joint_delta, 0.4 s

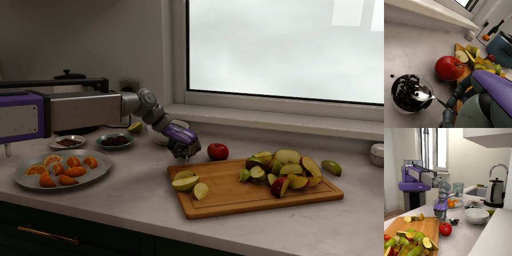R joints -30 84 180 -34 -56 62, 748 316 20, 10 4 -99, 95 -32 8, 0, tips 18 39 103, 19 56 103, 7 32 70, -8 28 64, -17 31 57. Torso joints 695. Camera 446 -675 470, 29 90 -32, 95 -31 0

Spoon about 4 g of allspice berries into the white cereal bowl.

R537503474629577503500t501505497i501497498m500500501r499500498l501500501
